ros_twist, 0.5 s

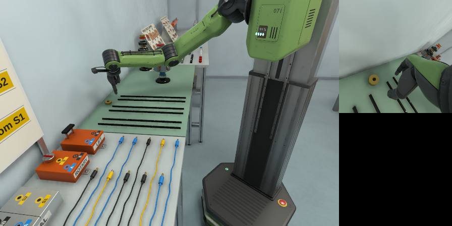R 413 -616 886, -9 -6 -99, -40 -91 9, 32, tips 15 15 124, 15 79 126, 6 43 74, -10 40 66. Base. Camera 854 305 1303, -57 -64 -51, -73 68 -4

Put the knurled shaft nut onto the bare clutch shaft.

twist: {linear: {x: 0.005, y: -0.022, z: -0.037}, angular: {x: 0.03, y: -0.03, z: -0.02}}
gripper: {position: 0.032}
thumb: {thumb_x: 0.000, thumb_y: 0.000, thumb_z: 0.000}
index: {index_x: 0.000, index_y: 0.000, index_z: 0.000}
middle: {middle_x: 0.000, middle_y: 0.000, middle_z: 0.000}
ring: {ring_x: 0.000, ring_y: 0.000, ring_z: 0.000}
cmd_vel: {linear: {x: 0.000, y: 0.000}, angular: {z: 0.000}}
